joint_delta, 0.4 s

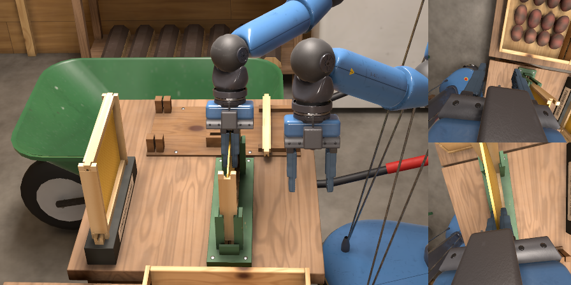R joints -32 38 53 13 -76 -42, 588 162 142, 11 33 -94, 95 -30 0, 7. L joints 12 12 110 -18 -112 52, 494 372 225, 10 32 -94, 95 -30 -1, 56. Torso joints 806. Base. Camera 868 1287 1052, -17 -78 -60, -97 24 -4

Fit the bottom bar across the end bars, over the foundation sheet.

R500499500500501500518 L500500501500500500500 B500500500
